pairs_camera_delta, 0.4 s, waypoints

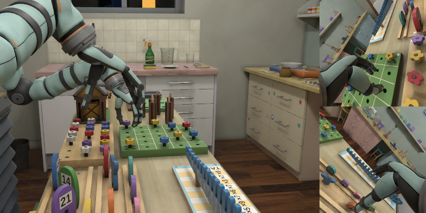R -90 -5 638, 0 98 22, 99 -3 15, 81, tips 13 -10 103, 18 89 104, 3 90 105. L -98 48 1049, 1 97 23, -89 -9 44, 35, tips 12 -16 104, 20 -64 105, 6 -64 105. Base. Camera 334, 0 -98 -22

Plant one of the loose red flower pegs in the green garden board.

R: position x=+0 y=+0 z=+0 | L: position x=-101 y=+1 z=+3 rotation rx=-0.3 ry=+0.6 rz=+0.6 grip=+1 thumb thumb_x=+0 thumb_y=+0 thumb_z=+0 index index_x=+0 index_y=+1 index_z=+0 middle middle_x=+0 middle_y=+0 middle_z=+0 | base forward=+0 left=+0 turn_left=+0.0
